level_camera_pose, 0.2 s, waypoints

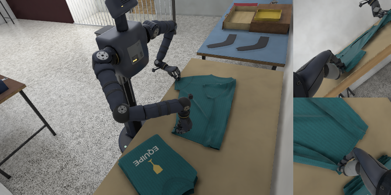R 67 882 705, -53 79 31, 68 61 -40, 0, tips 16 38 126, 22 52 126, 8 51 126, -12 47 122, -28 49 109. L 119 920 1229, 46 78 -42, -58 62 53, 0, tips 9 -43 123, 21 -49 125, 3 -57 130, -11 -42 119, -28 -49 109. Base. Camera 942, -10 66 75, 99 15 0
R517721426447579531568561460000t500500500i500500500m500500500r500500500l500500500 L530730557546578458442562553000t500500500i500500500m500500500r500500500l500500500 B500500500

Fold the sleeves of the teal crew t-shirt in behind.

R517720426447579531568561460000t506547471i497473486m497486493 L529730558546579459442562553000t512462476i497525486m502523487l500499500
